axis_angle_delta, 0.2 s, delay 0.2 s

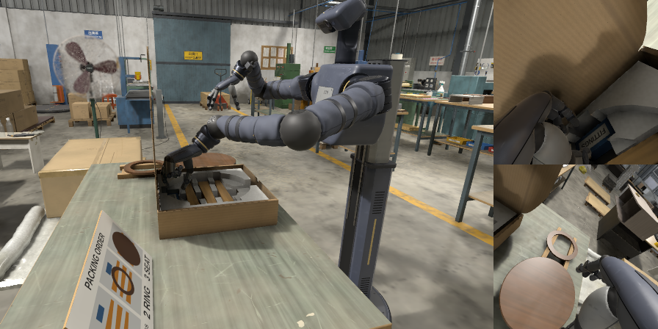R 447 -248 267, 0 0 -100, 100 0 0, 96, tips 15 -12 123, 21 106 124, 4 106 125, -13 107 122, -28 104 102. L 646 160 83, 17 16 -97, -98 -8 -19, 22, tips 15 -19 124, 16 -68 124, 6 -44 71, -10 -41 63, -21 -39 57. Base. Camera 598 1066 428, -18 -94 -30, -98 18 3

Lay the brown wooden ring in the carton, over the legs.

right position: 0.0 0.0 0.0
left position: -1.9 2.9 3.1; rotation: -0.32 0.78 -0.53 1.4; gripper: 2.7; thumb: 0.0 0.1 0.1; index: -0.1 -0.8 0.1; middle: 0.0 0.0 0.1; ring: 0.0 0.1 0.2; little: 0.0 0.0 0.2
